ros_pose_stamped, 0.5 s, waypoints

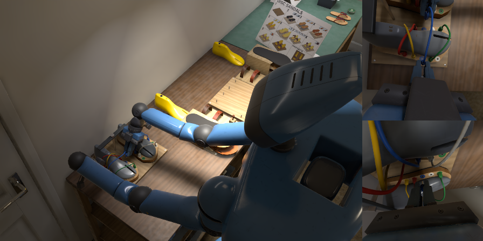R 690 8 914, 0 50 -87, -100 -3 -2, 11. L 691 151 912, -7 -47 -88, -100 9 3, 11. Base. Camera -119 680 2285, 40 -54 -75, -80 -60 0
right_pose: {position: {x: 0.6899, y: 0.0080, z: 0.9137}, orientation: {x: -0.694, y: 0.671, z: 0.179, w: 0.186}}
right_gripper: {position: 0.0106}
left_pose: {position: {x: 0.6910, y: 0.1514, z: 0.9122}, orientation: {x: 0.656, y: -0.714, z: 0.155, w: 0.188}}
left_gripper: {position: 0.0106}
base: {forward: 0.0000, left: 0.0000, turn_left: 0.000}

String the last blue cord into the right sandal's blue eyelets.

right_pose: {position: {x: 0.6897, y: 0.0181, z: 0.8929}, orientation: {x: -0.686, y: 0.680, z: 0.183, w: 0.183}}
right_gripper: {position: 0.0000}
left_pose: {position: {x: 0.6906, y: 0.1426, z: 0.8935}, orientation: {x: 0.649, y: -0.720, z: 0.160, w: 0.186}}
left_gripper: {position: 0.0002}
base: {forward: 0.0002, left: 0.0000, turn_left: 0.000}
